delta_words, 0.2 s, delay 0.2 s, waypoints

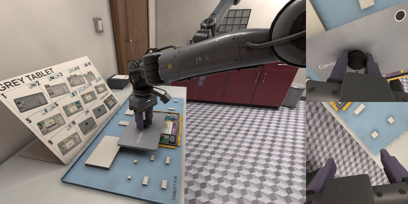R 199 257 712, -19 96 -20, -71 0 70, 94. L -37 329 447, -1 100 0, 67 0 74, 36. Base. Camera 395, -1 47 88, 100 1 0

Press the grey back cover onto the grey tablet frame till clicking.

R right 0 tipaway 0 L right 68 down 14 away 47 tipaway 1 tipright 1 close 8 B499500500
